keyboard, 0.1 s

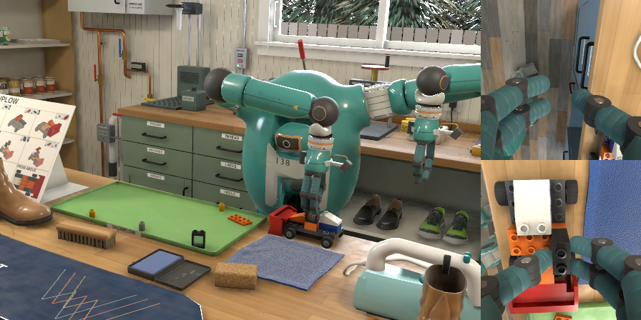R 196 448 1234, -4 100 -3, -46 -4 -88, 13, tips 0 -15 145, 12 15 146, -12 14 147. L 459 369 1268, 0 100 0, -50 0 -87, 18, tips 0 18 146, 12 -18 147, -12 -16 147. Base. Camera 541, 1 26 96, 100 -4 0

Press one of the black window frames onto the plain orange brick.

R> z5 thumb 0 -2 0 index 0 2 0 middle 0 2 0
